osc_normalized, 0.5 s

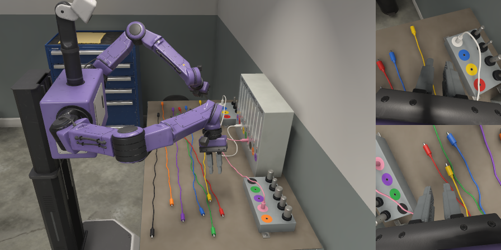R 568 -278 964, 9 -31 -95, -96 24 -17, 20. L 602 330 981, 38 58 -72, 85 -52 3, 20. Base. Camera 382 -1207 1684, 8 87 -50, 100 -8 2

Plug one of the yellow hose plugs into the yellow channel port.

[-0.099, 0.109, -0.215, -0.464, 0.215, 0.225, 0.57, 0.007, 0.571, -0.305, 0.017, 0.020, 0.474, 0.58, 0.000, 0.000, 0.000]
